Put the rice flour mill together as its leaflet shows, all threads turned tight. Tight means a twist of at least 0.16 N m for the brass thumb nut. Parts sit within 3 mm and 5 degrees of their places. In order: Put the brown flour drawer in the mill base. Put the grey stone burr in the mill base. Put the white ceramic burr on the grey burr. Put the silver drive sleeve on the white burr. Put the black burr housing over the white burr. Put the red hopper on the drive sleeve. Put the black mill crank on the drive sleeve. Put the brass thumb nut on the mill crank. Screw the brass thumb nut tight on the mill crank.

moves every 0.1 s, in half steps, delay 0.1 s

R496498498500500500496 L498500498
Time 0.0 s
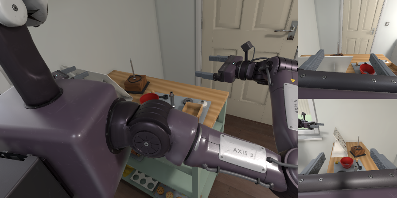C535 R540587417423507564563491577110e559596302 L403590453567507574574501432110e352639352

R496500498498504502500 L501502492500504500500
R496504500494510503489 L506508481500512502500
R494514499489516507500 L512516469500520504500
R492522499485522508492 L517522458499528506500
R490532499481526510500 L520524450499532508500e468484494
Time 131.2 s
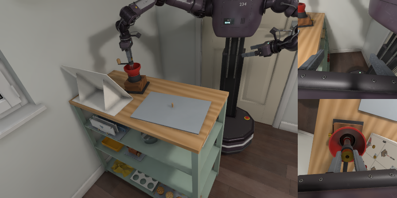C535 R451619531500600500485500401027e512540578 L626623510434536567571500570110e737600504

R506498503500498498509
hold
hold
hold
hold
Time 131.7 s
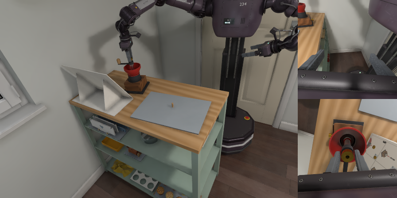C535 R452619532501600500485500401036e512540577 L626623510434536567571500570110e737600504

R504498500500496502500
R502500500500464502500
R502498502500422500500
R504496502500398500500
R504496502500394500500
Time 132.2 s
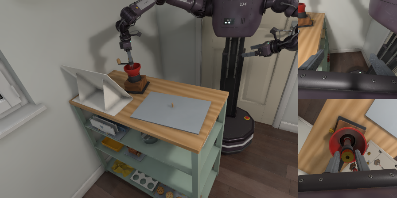C535 R452619532501600500524500403036e513539577 L626623510434536567571500570110e737600504

R504498502500394500500
R504498502500394500500
R504498500500394500500
R502498500500396500500
R502498502500394500500
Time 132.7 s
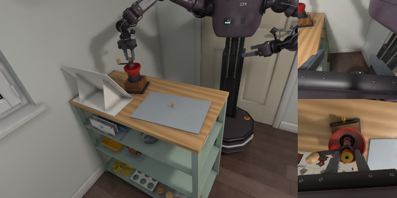C535 R452619531501600500595499469036e516533576 L626623510434536567571500570110e737600504

R502498502500394500500
R502496502498394502500
R504498502498396500500
R504498502500396500500e503498492
R502498502500394502500e496504498
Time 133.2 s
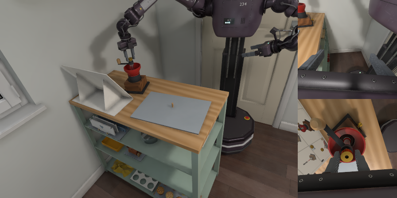C535 R452619532500600501577499564036e520528574 L626623510434536567571500570110e737600504

R502498500500394502500e496504498
R502498502500394500500e498504496
R502500502500394500500e498504496
R502498502500394500500e498504496
R504498502500394500500e500504496
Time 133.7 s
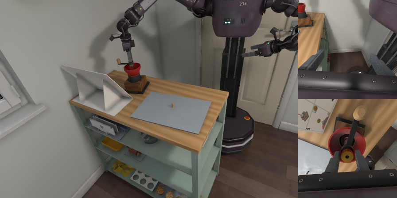C535 R452619532500600500487500599036e520528574 L626623510434536567571500570110e737600504

R504498502500394500500e500504496
R504498502500394500500e500502496
R502498500500394500500
R502498500500394500500e501502492
R502496500500394500500e496506498
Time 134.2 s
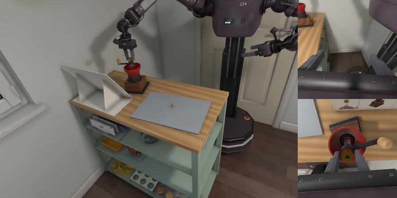C535 R452619532500600500409500542036e521527574 L626623510434536567571500570110e737600504

R502498502500394500500e498504498
R502498502500398500500e501504494
R504498502500430500500
R504498502500472500500
hold
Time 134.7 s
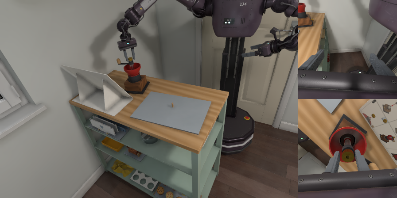C535 R452619532500600500407500463036e521527574 L626623510434536567571500570110e737600504

R502498502500500500464
hold
hold
hold
hold
hold
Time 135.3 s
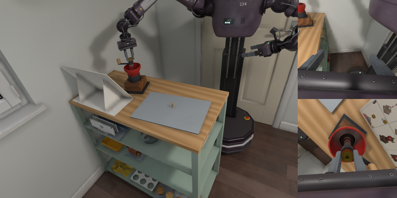C535 R451619531500600500408500462027e521527574 L626623510434536567571500570110e737600504

R506498503500504500500
R504498502500536500500
R504498502498578500500
R504498502498600500500
R504498502500606500500
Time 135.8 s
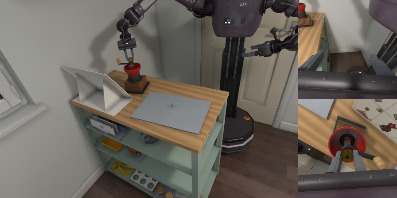C535 R452619531500600500400500500027e520528575 L626623510434536567571500570110e737600504

R504498502500606500500
R504498502500606500500e482528502
R504498502500606500500
R504498502500604500500
R504498502500604500500
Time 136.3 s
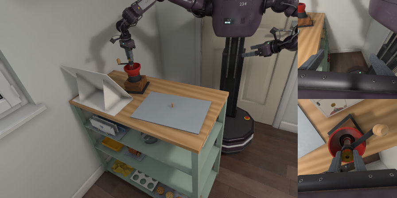C535 R452619531500600500447500585027e515534577 L626623510434536566571500570110e737599504

R504498502500606500500
R504498502500606500500
R504498502500604500500e497512492
R504498502500604500500
R504498502500606500500e501504490
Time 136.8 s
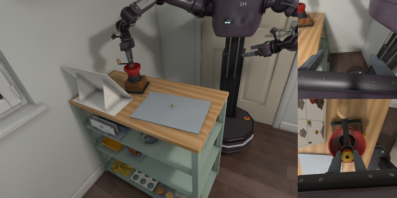C535 R452619531500600500542500591027e513538577 L626623510434536567571500570110e737600504

R504498502500606500500e503498490
R504498502500604500500e503500490
R504498504500604500500e503500492
R504498504500606500500
R504498502500606500500e501504490
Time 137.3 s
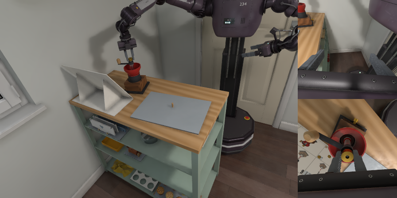C535 R452619531500600500599500514027e513538577 L626623510434536567571500570110e737600504

R506498503500606500500
R506498503500606500500e501502492
R506498503500606500500e501498492
R506498503500604500500e501500490
R506498503500606500500e501504492
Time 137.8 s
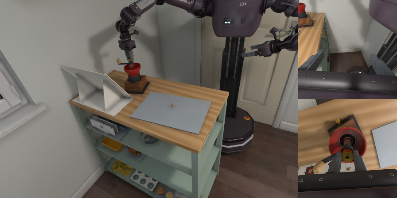C535 R451619531500600500565500424027e513538577 L626623510434536567571500570110e737600504

R506498503500606500500
R506498503500602500500e495512493
R506498503500570500500
R506498503500528500500
hold
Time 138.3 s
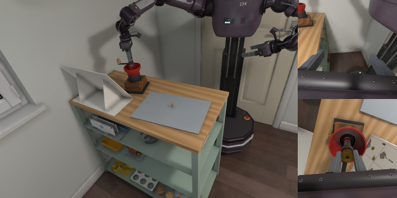C535 R451619531500600500489500401027e512540578 L626623510434536566571500570110e737599504

hold
R506498503500498500510
R506498503500498500509
hold
hold
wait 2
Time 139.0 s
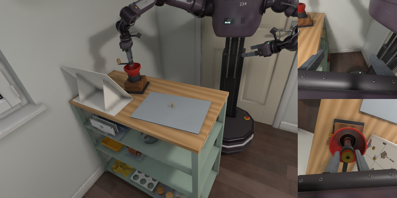C535 R452619532500600500489500401036e512540578 L626623510434536567571500570110e737600504

R502498500500484500500
R502498500500442500500
R504498502500408500500
R504498502500396500500
R504496502500396500500
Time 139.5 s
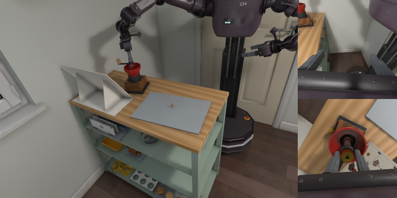C535 R452620531501600500528500404036e513538577 L626623510434536567571500570110e737600504

R504498502500396500500
R502498502500396500500
R502498502500394500500
R502498500500394500500
R504498500500396500500
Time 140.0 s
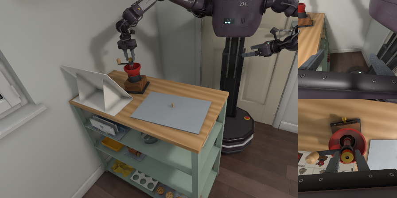C535 R452620532501600501596500471036e517533575 L626623510434536567571500570110e737600504

R504498502498396500500
R502496502498396500500
R502498502500396502500e509492491
R502498502500394502500e503498494
R502498502500394500500e498504498
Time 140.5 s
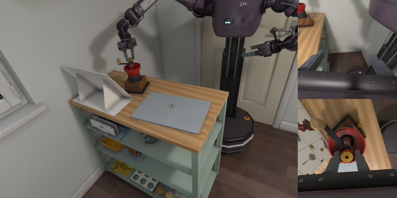C535 R452620532500600501576500565036e520528574 L626623510434536567571500570110e737600504

R502498502500396500500
R502498502500396500500e500504496
R504498500500394500500e496508500
R504498500500394500500
R502498502500396500500e500502496
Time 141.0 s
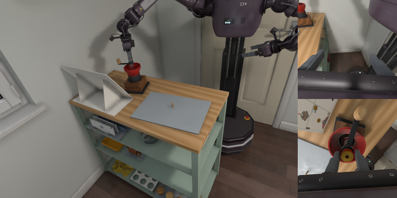C535 R452619531500600500486500599036e520528574 L626623510434536567571500570110e737600504

R502498502500396500500e496506500
R502498502500394500500e496506498
R504498502500394500500
R504498502500396500500e500504496
R504498500500394500500e496508498
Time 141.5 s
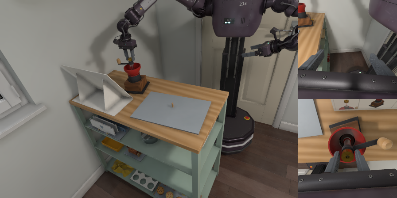C535 R452620532500600500409500542036e521527574 L626623510434536566571500570110e737600504

R502498502500394500500
R502498502500412500500e501502492
R502496500500454500500
R502498502500486500500
hold
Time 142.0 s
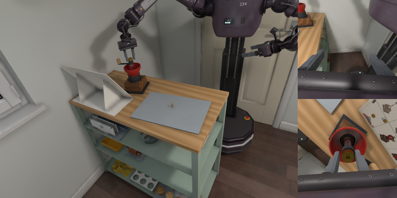C535 R452619531500600500407500464036e521528574 L626623510434536566571500570110e737600504

R502498502500500500464
hold
hold
hold
hold
hold
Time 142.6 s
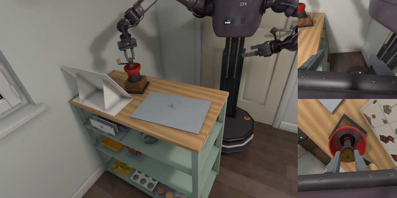C535 R451619531500600500407500462028e521528574 L626623510434536567571500570110e737600504

R506498503498518500500
R504498502498558500500
R504498502500592500500
R504498502500604500500
R504498502500606500500
